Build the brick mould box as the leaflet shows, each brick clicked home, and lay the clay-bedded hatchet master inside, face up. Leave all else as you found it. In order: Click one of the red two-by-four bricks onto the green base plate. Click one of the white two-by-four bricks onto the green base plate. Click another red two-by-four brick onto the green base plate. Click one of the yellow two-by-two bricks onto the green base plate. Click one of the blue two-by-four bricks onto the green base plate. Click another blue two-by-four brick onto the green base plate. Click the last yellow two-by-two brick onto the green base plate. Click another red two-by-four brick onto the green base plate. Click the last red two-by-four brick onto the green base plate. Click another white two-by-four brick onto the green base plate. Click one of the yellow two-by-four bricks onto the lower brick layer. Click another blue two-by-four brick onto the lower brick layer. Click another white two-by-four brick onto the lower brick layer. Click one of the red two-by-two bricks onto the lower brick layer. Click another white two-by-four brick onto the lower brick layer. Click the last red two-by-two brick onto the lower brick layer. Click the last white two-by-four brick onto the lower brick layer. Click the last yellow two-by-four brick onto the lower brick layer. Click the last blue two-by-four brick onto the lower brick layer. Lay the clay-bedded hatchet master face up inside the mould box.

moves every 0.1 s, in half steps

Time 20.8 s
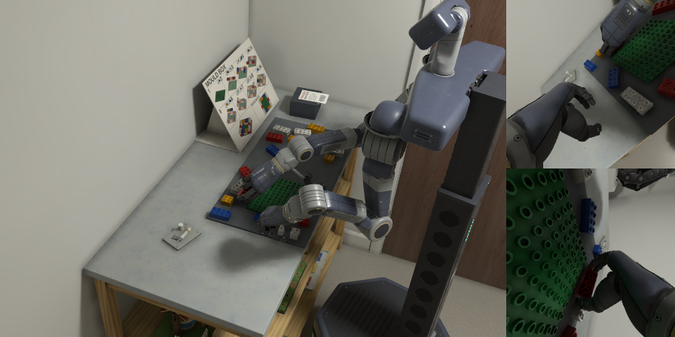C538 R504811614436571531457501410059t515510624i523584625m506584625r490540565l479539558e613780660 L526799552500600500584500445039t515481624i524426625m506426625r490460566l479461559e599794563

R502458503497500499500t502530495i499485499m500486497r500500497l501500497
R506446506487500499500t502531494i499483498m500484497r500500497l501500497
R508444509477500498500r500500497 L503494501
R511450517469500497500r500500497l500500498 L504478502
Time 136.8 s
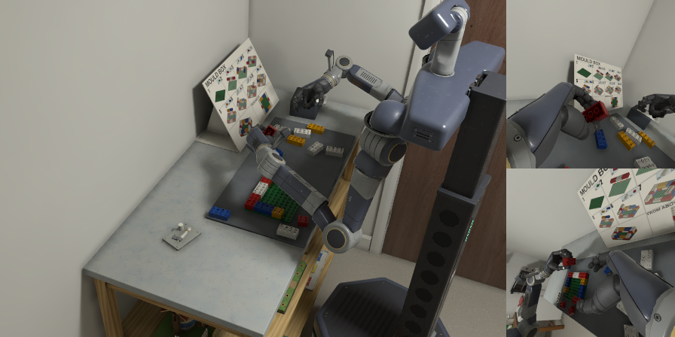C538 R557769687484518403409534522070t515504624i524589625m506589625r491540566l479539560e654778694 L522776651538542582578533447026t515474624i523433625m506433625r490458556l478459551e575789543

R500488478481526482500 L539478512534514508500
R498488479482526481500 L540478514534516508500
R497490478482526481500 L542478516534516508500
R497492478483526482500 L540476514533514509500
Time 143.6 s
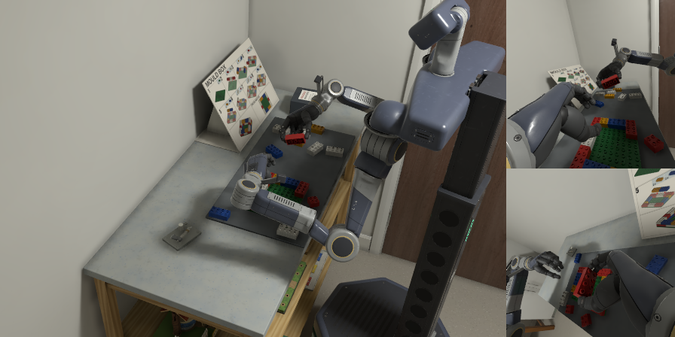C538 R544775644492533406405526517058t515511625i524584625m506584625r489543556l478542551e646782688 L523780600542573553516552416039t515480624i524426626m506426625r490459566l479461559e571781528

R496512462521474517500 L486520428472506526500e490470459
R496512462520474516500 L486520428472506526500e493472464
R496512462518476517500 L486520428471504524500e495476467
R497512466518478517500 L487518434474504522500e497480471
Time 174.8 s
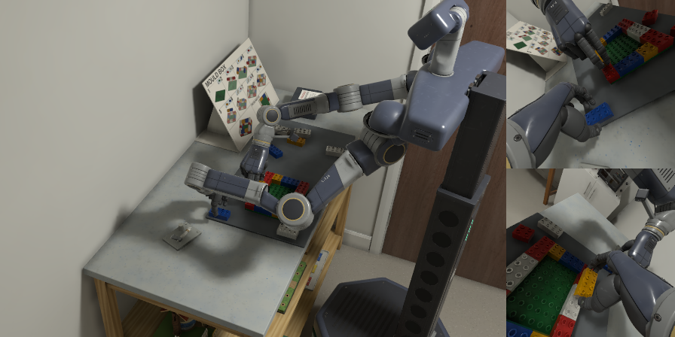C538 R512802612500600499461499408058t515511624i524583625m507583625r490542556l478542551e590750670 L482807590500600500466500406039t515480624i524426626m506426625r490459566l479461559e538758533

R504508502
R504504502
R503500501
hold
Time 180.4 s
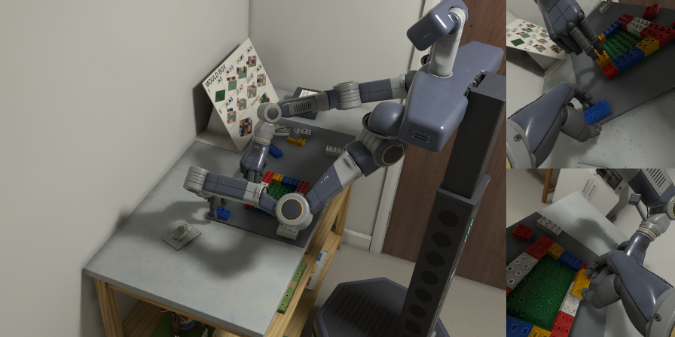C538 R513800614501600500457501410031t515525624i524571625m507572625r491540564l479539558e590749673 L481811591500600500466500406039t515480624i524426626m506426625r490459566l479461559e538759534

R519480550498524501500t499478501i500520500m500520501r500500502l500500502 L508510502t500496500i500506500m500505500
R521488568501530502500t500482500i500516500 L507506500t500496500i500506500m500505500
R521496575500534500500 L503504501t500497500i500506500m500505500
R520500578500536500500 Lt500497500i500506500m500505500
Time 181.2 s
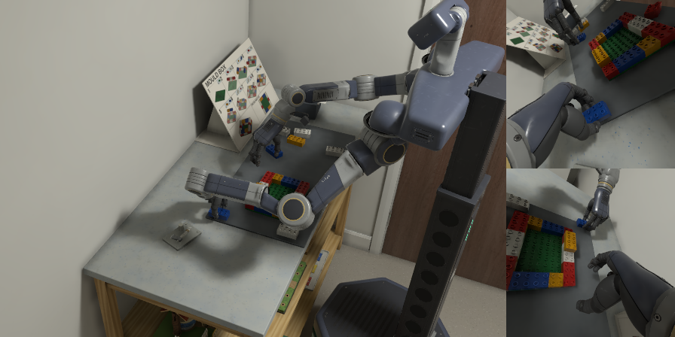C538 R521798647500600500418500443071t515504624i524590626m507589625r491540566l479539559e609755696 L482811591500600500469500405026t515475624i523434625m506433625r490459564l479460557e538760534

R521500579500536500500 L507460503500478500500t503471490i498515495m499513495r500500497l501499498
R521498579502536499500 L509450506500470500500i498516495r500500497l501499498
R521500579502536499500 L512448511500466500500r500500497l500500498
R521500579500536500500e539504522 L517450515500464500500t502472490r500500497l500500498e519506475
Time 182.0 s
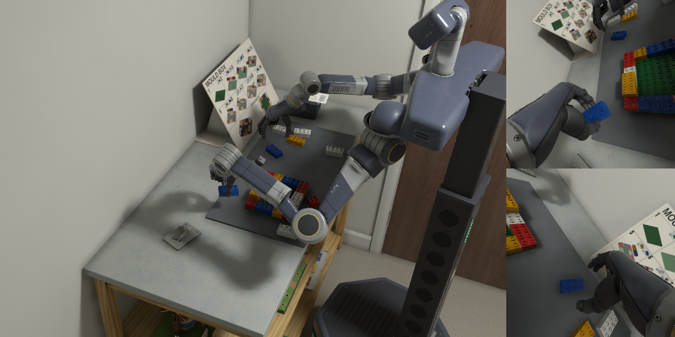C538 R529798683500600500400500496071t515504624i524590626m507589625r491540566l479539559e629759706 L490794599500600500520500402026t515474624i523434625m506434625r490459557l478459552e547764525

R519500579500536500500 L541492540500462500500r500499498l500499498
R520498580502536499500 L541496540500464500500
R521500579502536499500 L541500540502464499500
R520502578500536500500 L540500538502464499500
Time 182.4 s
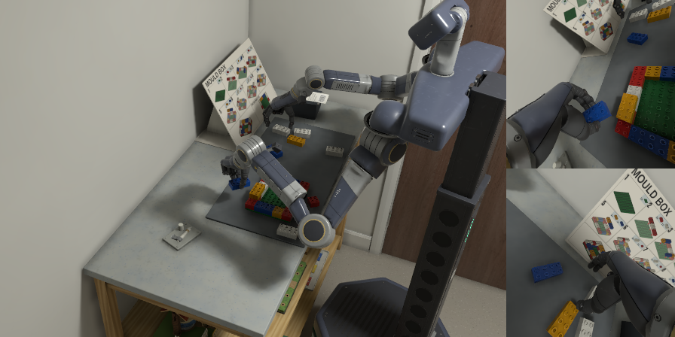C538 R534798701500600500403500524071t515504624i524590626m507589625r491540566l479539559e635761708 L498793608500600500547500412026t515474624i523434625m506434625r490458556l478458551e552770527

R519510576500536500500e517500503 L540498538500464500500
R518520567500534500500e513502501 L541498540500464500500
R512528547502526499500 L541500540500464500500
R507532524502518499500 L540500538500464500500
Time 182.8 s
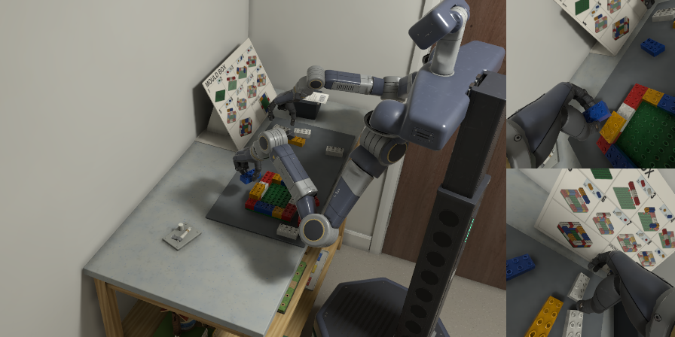C538 R537803714501600500411501546071t515504624i524590626m507589625r491540566l479539559e638762707 L507793616500600500569500428026t515474624i523434625m506434625r490458556l478458551e555775532

R503526508501510502500 L540500538500462500500
R502518499 L540502538500462500500
R502510499 L539506537500464500500e488508544
R503506498 L537510533500466500500
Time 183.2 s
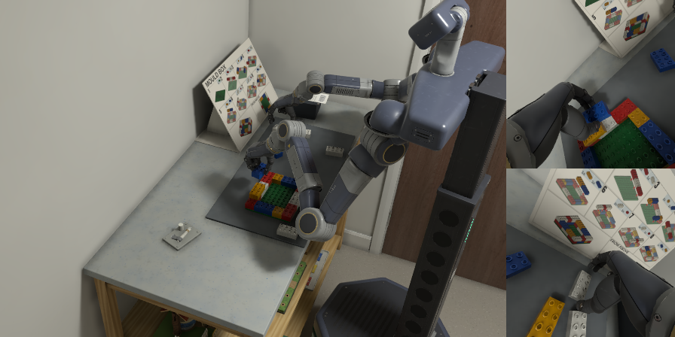C538 R537807714500600500412500548071t515504624i524590626m507589625r491540566l479539559e638764706 L515794625500600500587500450026t515474624i523434625m506434625r490458556l478458551e554778541

L525514524498474501500
R502500499 L516518513500482500500
L509518506500490500500
L503516501500496500500
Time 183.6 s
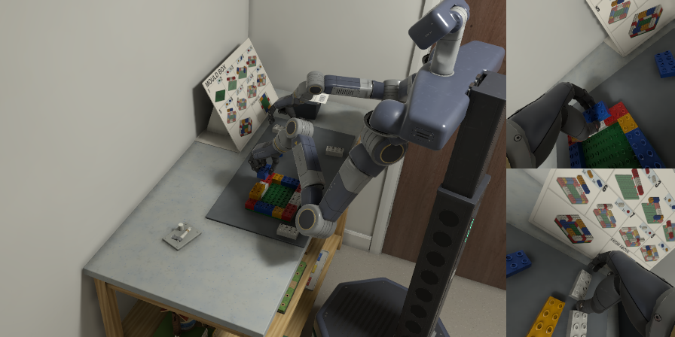C538 R537807714500600500412500548071t515504624i524590626m507589625r491540566l479539559e639764706 L519798628500600500592500461026t515474624i523434625m506434625r490458556l478458551e555780547

L502510499
L501504497
hold
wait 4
R501500497
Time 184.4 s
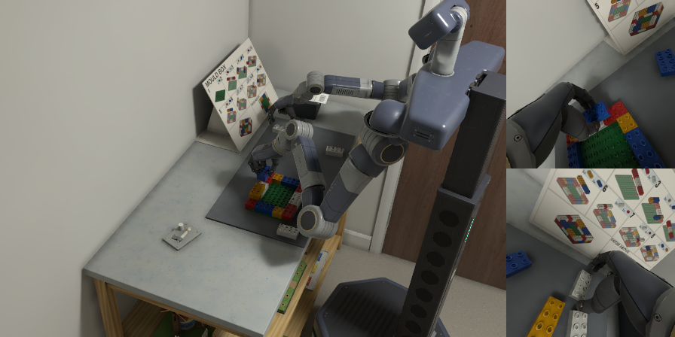C538 R537807714500600500412500548071t515504624i524590626m507589625r491540566l479539559e639764706 L518799628500600500592500461026t515474624i523434625m506434625r490458556l478458551e556781547

L501500497
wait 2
L502498499
hold
L503504498502498499500
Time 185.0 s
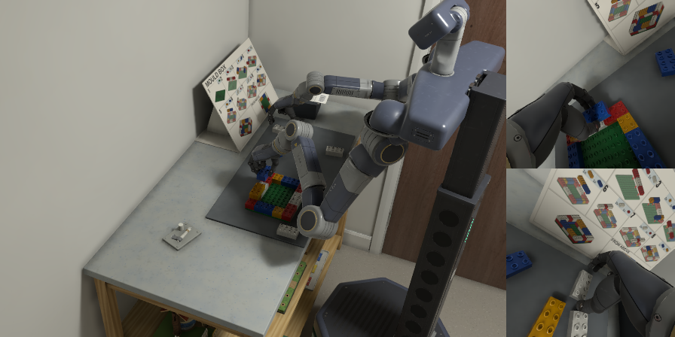C538 R537807714500600500412500548071t515504624i524590626m507589625r491540566l479539559e639764706 L518799628500600500592500461026t515474624i523434625m506434625r490458556l478458551e556781546

L504510495
L504516495
L502520496
L501518497
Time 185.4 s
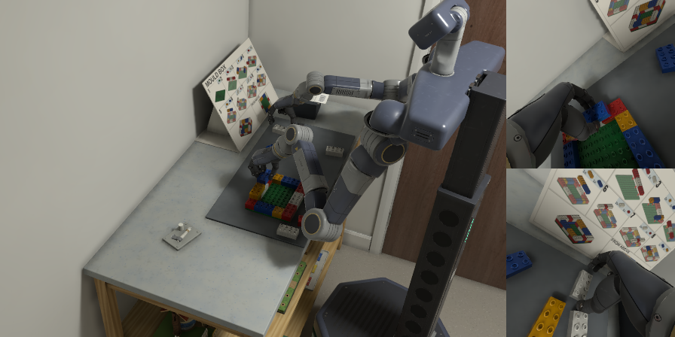C538 R537807714500600500412500548071t515504624i524590626m507589625r491540566l479539559e639764706 L519803627501600501592499462026t515474624i523434625m506434625r490458556l478458551e559783546

R502498499 L499514496
L499510496t501472490r499499500
L499508496
L496504498
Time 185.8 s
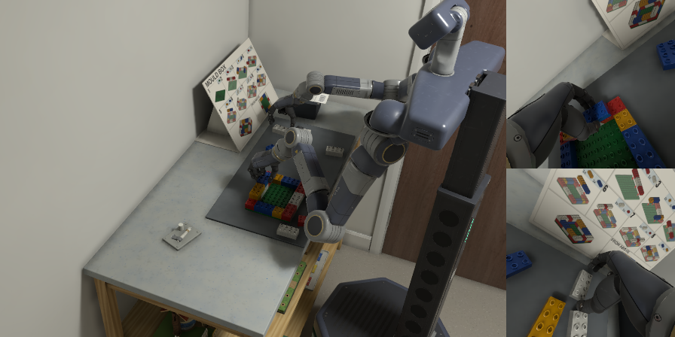C538 R537807714500600500412500548071t515504624i524590626m507589625r491540566l479539559e639764706 L518805627501600501592499462026t515475624i523434625m506434625r490457556l478458550e561783545

L494502499e488494501
L503500498e495496496
L513502494
L507502496
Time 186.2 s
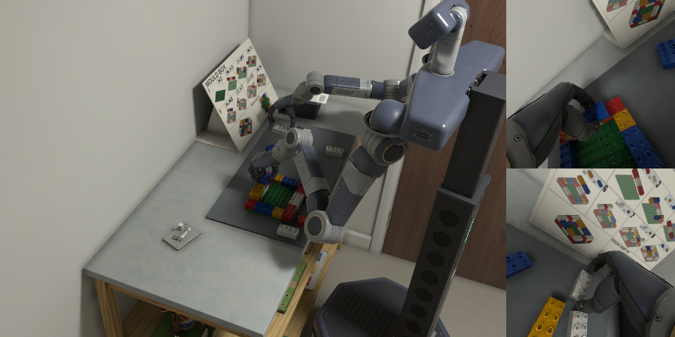C538 R537807714500600500412500548071t515504624i524590626m507589625r491540566l479539559e638764706 L519806626501600501592500462026t515474624i523434625m506433625r490457556l478458550e561783544

L498504501
hold
L498502501i499514496m500512496
hold
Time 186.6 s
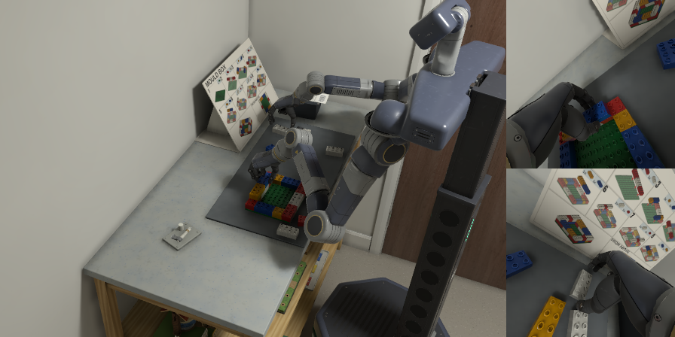C538 R537807714500600500412500548071t515504624i524590626m507589625r491540566l479539559e638764706 L518806626501600501592500462026t515475624i523435625m506434625r490457556l478458550e560783544

hold
L500500500500500500500t501478494i499511497m500509497
L500496500t500492498i499504499m500503499
Lt500501500i500499500m500499500
L502494499t500502500i500498500m500498500
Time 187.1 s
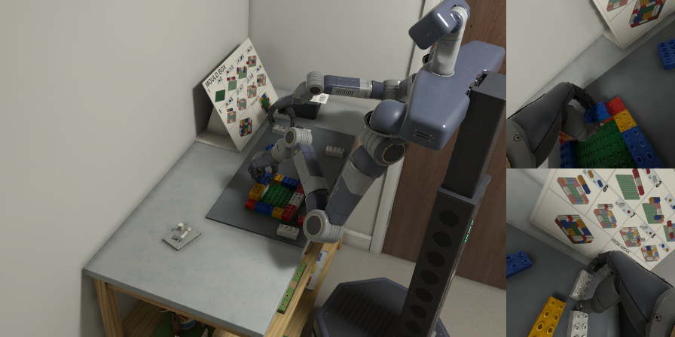C538 R537807714500600500412500548071t515504624i524590626m507589625r491540566l479539559e638764706 L518805627501600500593499462028t515477624i524434625m506433625r490457556l478458550e560783545

L509478499501502502500t500502500i500497500m500497500
L512464499499502503500t500503500i500496500m500496500
L510474501498502501500i500494500m500495500r500502504l500502504
Lr500501504l500501503
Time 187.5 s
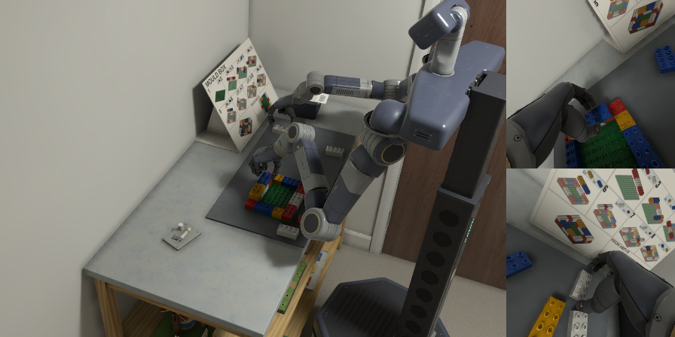C538 R537807714500600500412500548071t515504624i524590626m507589625r491540566l479539559e639764706 L520800627500600500592500461036t515480624i524429626m506428625r490458557l478459551e558782546

Lr500502507l501502505
Lt500495500i500505500m500505500r500501507l501502506
Lm500505500
Li500506500m500505500
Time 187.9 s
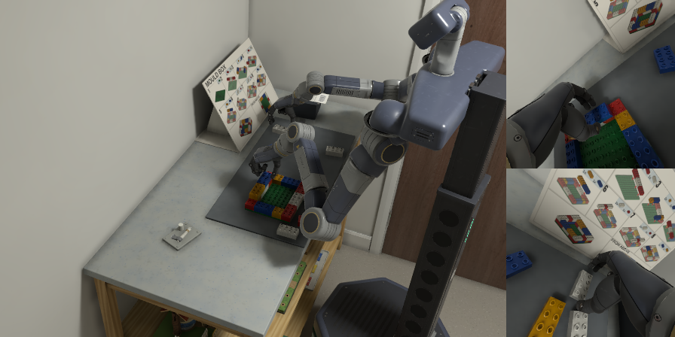C538 R537807714500600500412500548071t515504624i524590626m507589625r491540566l479539559e639764706 L520800627500600500592500461032t515477624i524430626m506430625r490460565l479461559e558782546

Lt500496500i500506500m500505500
Li500506500m500505500
Lt500497500i500506500m500505500
Lt500496500i500506500m500505500
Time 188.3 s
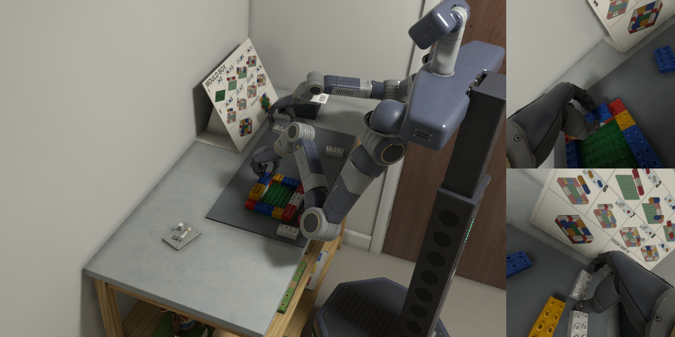C538 R537807714500600500412500548071t515504624i524590626m507589625r491540566l479539559e639764706 L520800627500600500592500461021t515473624i524437626m506436625r490460566l478461559e558782546

Li500506500m500505500
Lt500496500i500506500m500505500
Lt500496501i500506500m500505500
Lt500496500i500507499m500506499
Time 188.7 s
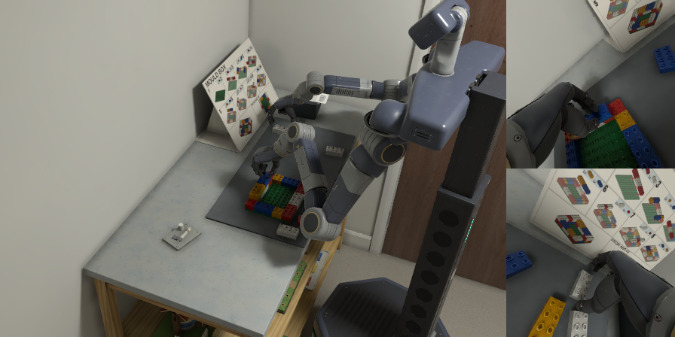C538 R537807714500600500412500548071t515504624i524590626m507589625r491540566l479539559e639764706 L520800627500600500592500461010t515469624i524445626m506443626r490460566l478461559e558782546

Lt500495500m500506500
Lt500494500m500505500
Lt500495500i500501500
Lt500494500
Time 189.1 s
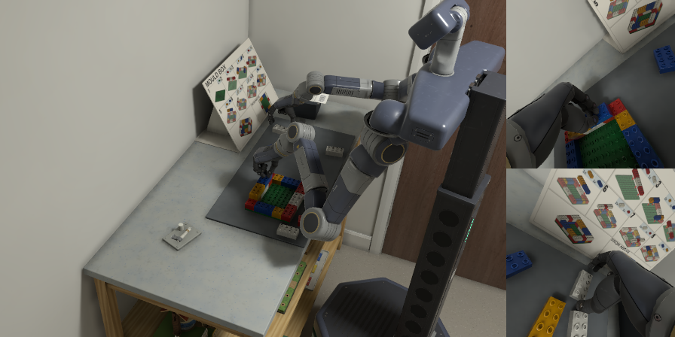C538 R537807714500600500412500548071t515504624i524590626m507589625r491540566l479539559e639764706 L520800627500600500592500461000t515463625i524450625m506449625r490460566l478461559e558782546

L502504499i500499501
L502510499t501492497i499503499m499504498r500500499
L501518497t502482493i497508497m499508496r500500497l501499498
L501524497t503479491i497510496m499512495
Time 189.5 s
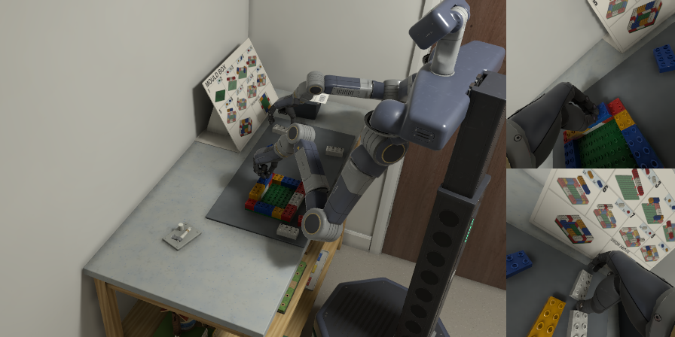C538 R537807714500600500412500548071t515504624i524590626m507589625r491540566l479539559e639764706 L520802627500600501592501461000t515460624i523452625m506451624r490460565l479461559e559782545

L501530497t502484494i498506498m500508497r500500497l501500497
L502534499m499507497r500500497l500500498
Lt501482493i498506497m498507497l500500498
L503532498t501481493i498507497r500499498l500499498
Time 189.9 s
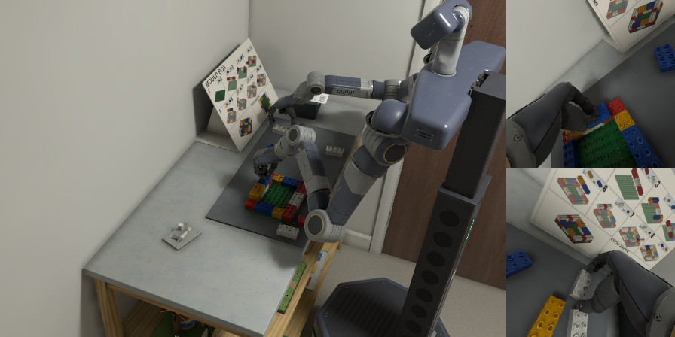C538 R537807714500600500412500548071t515504624i524590626m507589625r491540566l479539559e638764706 L519802627498600501592502461000t515460625i522453625m507452624r490460561l479461555e560783545

Lt502480492m498508496r500499498
Lt502479491i498508496m499509496
L502528496t503481493i499507497m500508497r500499498l500499499
R497504495 L501510497t502487495i500504498m500506498r500499499e494498499
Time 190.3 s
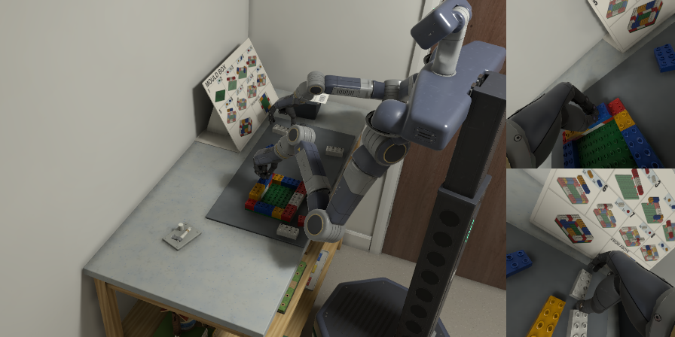C538 R537807714500600500412500548071t515504624i524590626m507589625r491540566l479539559e638764706 L519802627499600501592502461000t516460625i523453625m508452624r490459559l478460554e560783545

R497512495501500497500 L503490501498502497500t501488496i499503499m498504499e482490502
R498518497 L501476497499508498500t500495498i500497501m499498500r500500502l501500501e483488497
R502518499t500504500i500497500m500496500 L498464487501514502500t500510500i501486502m500484502r500502503l500500503e487488487
R505514497t500505500m500495500 L494462466501522502500t500518500i501477500m500477501r500502504l501502505e497488466
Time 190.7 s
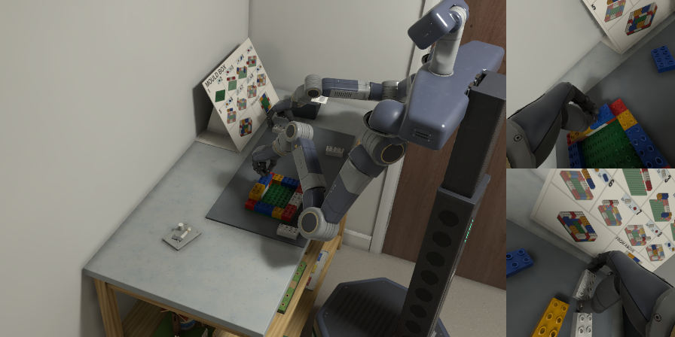C538 R536811714501600500412501548069t515504624i524589626m507589625r491540566l479539559e638765705 L519798626500600500590500455000t515460624i524448626m507447625r490459561l478459555e556781544

R505508497t500505500i500497500m500495500 L483464446500530500500t500520501i501479500m500484500r500502504
R502504499t500504500i500496500m500495500 L477478433502534499500i499487499m500488499l501501503
Rt500504500m500499500 L474490428502536499500r500500502l500500502
Rt500499500i500496500 L475498426500536500500
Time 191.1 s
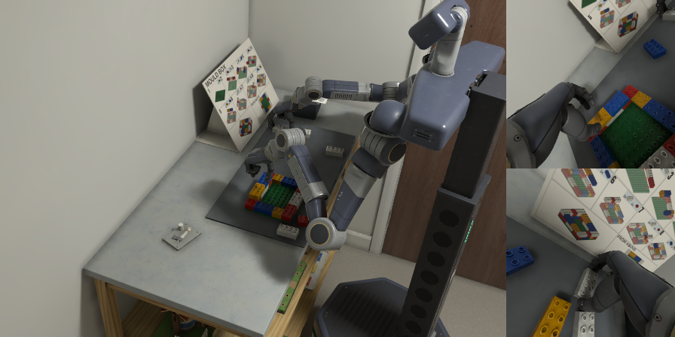C538 R536812714501600500412501548061t515508624i524585626m507584625r491540566l479539559e638766704 L514793612500600500576500435038t515480625i524427625m507427625r490461565l479461559e561779531

R502496499t500501500i500501500m500499500 L475500426498536501500r500499501e526482442
R502478499t500512499i500496499m500494499r499500499l500500499 L475500426500536500500e517476446
R501456497t501525497i499490499m499488498r500500497l500500497 L475500426500538500500
R499430488500498500500t502532495i499485499m499484497r500500497e491472518 L475500426500538500500
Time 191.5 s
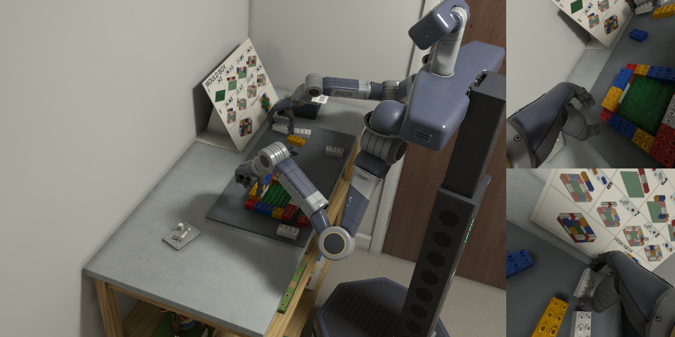C538 R536808713501600500412501548059t515510624i524584625m506584625r490540564l479539558e638765706 L508793596500600500555500416039t515480625i523426625m507426625r490460566l479461560e566774519

R497414471t502530495i499485499r500500497l501500497e482466519 L476498425500536500500
R489432440500498500500t502531494i499483498m500482496r500500497e470476505 L476500425500536500500
R484460410r500500497l501501498e460490493 L475500426500536500500
R479482396500498500500m500483496r500500497l500501498e453498483 L475500426499536498500
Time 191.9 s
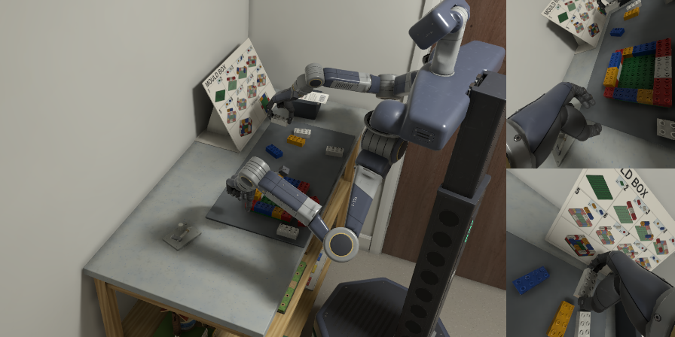C538 R534793701501600500412501547058t515510624i523583625m506583625r490540560l479539555e632759707 L502793579500600501530501404039t515480625i523426625m507426625r490460566l479461560e566768513

R480494393500496500500e448500477 L475500426499538498500
R479500392r500501497l500500498e448500472 L476502427500536500500
R480500393500498500500e443498468 L478508435499534503500
R481500392500498500500e440496463 L485516452499528503500
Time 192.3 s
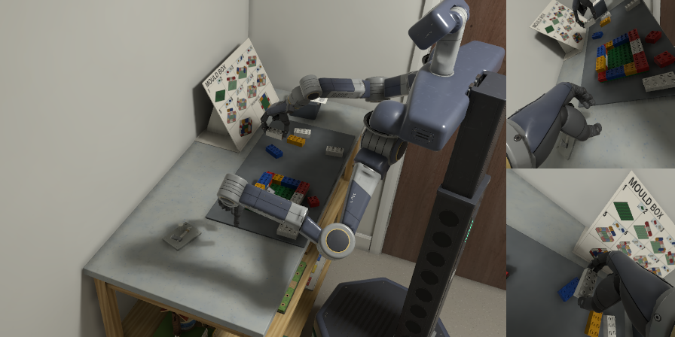C538 R528793677501600500411501545058t515510624i524583625m507583625r491541557l479540552e620759701 L496794563500600501503500400039t515480625i523426625m507426625r490460566l479461560e562762509

R480500393500498500500r499501499l500501499e441496458 L492520469500520500500
R481500395e440494453 L497518485
R481498395498496501500e440490449 L502514496498504501500
R480498393r500502499l500501499e441488443 L503510501
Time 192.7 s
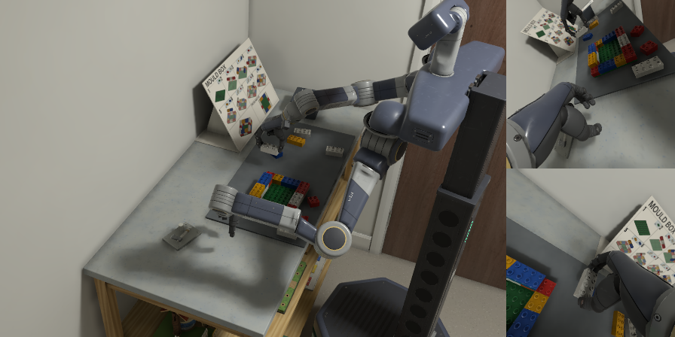C538 R523793653501600500410501543058t515510624i524583625m507583625r490542557l478541552e606758691 L494798559500600501493501400039t515480625i523426625m507426625r490460566l479461560e560761510

R480498393e442486435 L504506502
R481498395500498500500e445484431 L504504502
R481498395500496500500e449482426
R481498392e454482420
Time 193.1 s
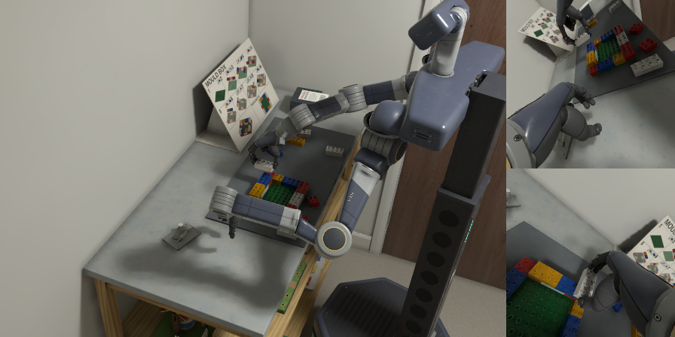C538 R517793626501600500409501541058t515510624i524583625m507583625r490543556l478542551e591753671 L494800559500600500493500400039t515480625i523426625m507426625r490460566l479461560e560761510

R481500392499498503500e459480417 L503498501
R482502397499498503500e464478413
R482504404500498500500
R486514425500498500500
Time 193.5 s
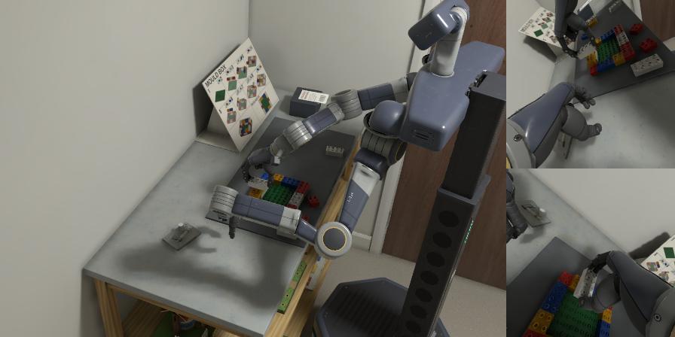C538 R513794606501600500408501540058t515510624i524583625m507583625r490543556l478542551e586750657 L494800559500600500493500400039t515480625i523426625m507426625r490460566l479461560e560761510

R494522451498498501500
R497520478
R499516496
R504510502
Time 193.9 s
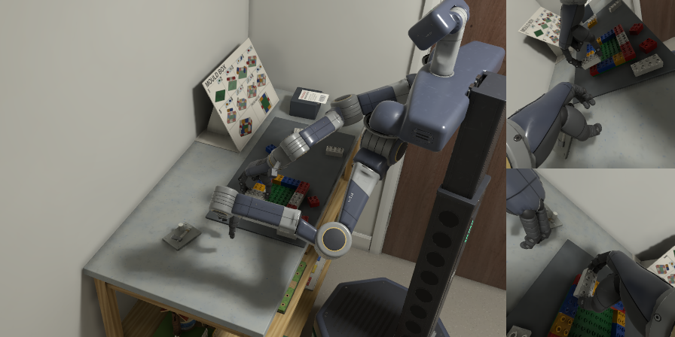C538 R511798599501600500408501540058t515510624i524583625m507583625r490543556l478542551e586750650 L494800559500600500493500400039t515480625i523426625m507426625r490460566l479461560e560761510

hold
R503500501
hold
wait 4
R504498502 L504498502
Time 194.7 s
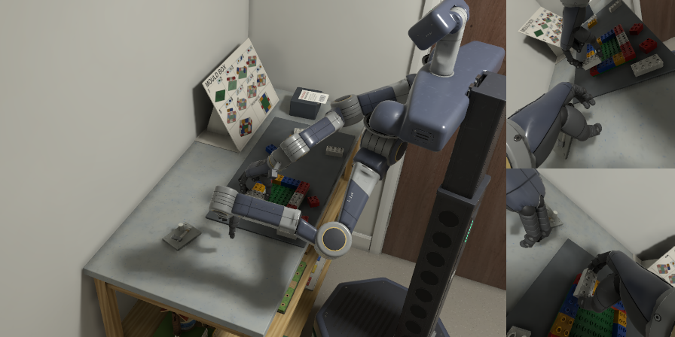C538 R511799599501600500408501539058t515510624i524583625m507583625r490543556l478542551e586750650 L494800559500600500493500400039t515480625i523426625m507426625r490460566l479461560e560761510

hold
R504498502
hold
hold
R502502499507500500500
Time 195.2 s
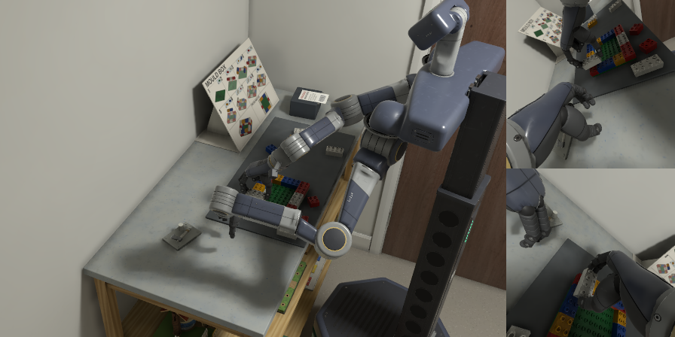C538 R511799599501600500408501540058t515510624i524583625m507583625r490543556l478542551e586750651 L494800559500600500493500400039t515480625i523426625m507426625r490460566l479461560e560761510

R500504500513500498500
R502510499 L503498501
R503516501503500501500
R503518505
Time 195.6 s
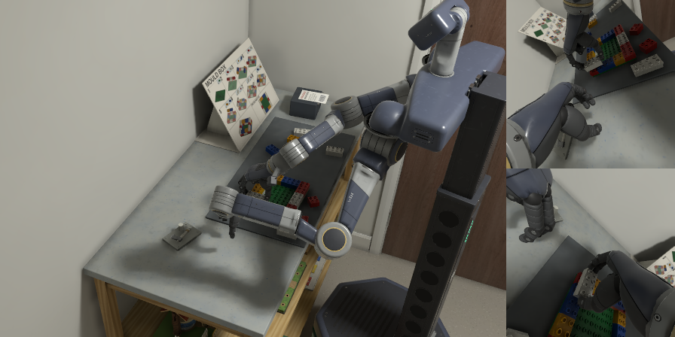C538 R511802599502600506408499539058t515510624i524583625m507583625r490543556l478542551e586750647 L494800559500600500493500400039t515480625i523426625m507426625r490460566l479461560e560761510

R503514505
R505510504
R505506504
R499504506
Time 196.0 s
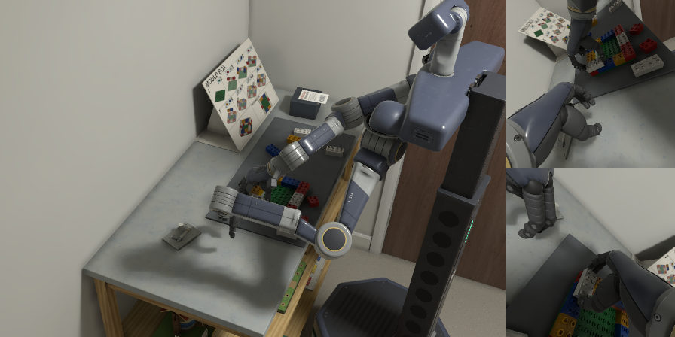C538 R511804600501600506408499539058t516510624i524583625m507583625r490543556l478542551e586751647 L494800559500600500493500400039t515480625i523426625m507426625r490460566l479461560e560761510

R497502507
R506500501
R515500497
R509502499
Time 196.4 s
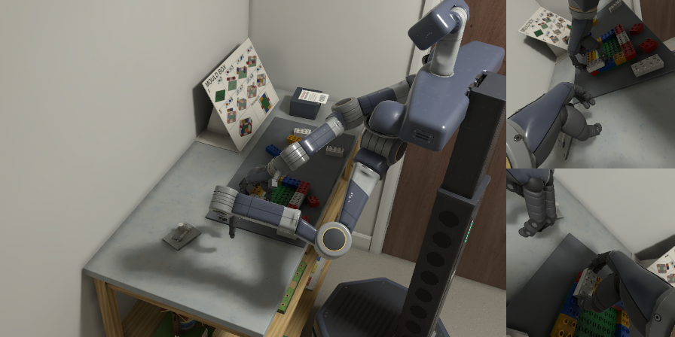C538 R512805600501600506408499539058t515510624i524583625m507583625r490543556l478542551e587752648 L494800559500600500493500400039t515480625i523426625m507426625r490460566l479461560e560761510

R498502501
R497502502
hold
Rt502533494i499486499m499485497
